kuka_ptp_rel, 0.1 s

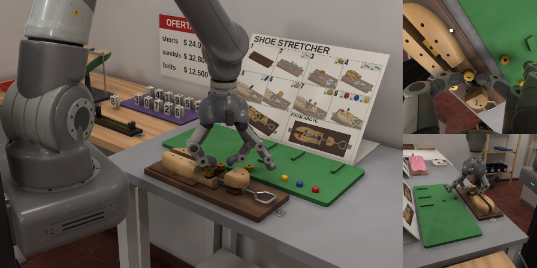R joints -33 18 -29 130 4 41 6, 453 44 52, 0 0 -100, 92 -40 0, 23, tips 0 -24 158, 30 112 167, 0 21 160, -30 109 168. Torso joints 744. Camera -159 -745 547, 53 75 -39, 82 -57 1

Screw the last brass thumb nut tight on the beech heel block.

GRIP(22.7)
SET_index({index_x 0.0, index_y 2.6, index_z -2.9})
SET_ring({ring_x 0.0, ring_y 4.1, ring_z -3.2})
